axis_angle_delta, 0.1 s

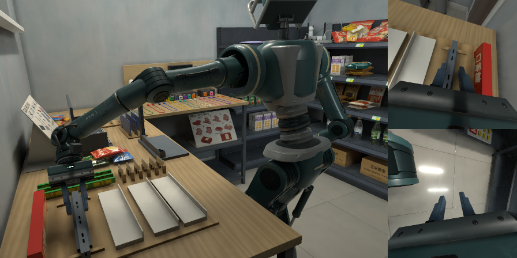R 241 -232 553, 45 18 -87, 88 9 47, 34. L 57 798 884, -68 14 -72, 18 98 1, 29. Base. Camera -636 929 1274, 77 -57 -28, -61 -79 -4

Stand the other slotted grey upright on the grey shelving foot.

right position: 0.0 0.0 0.0
left position: -0.2 -0.1 -0.1; rotation: -0.03 1.00 0.00 1.1
base: 0.0 0.0 0.0
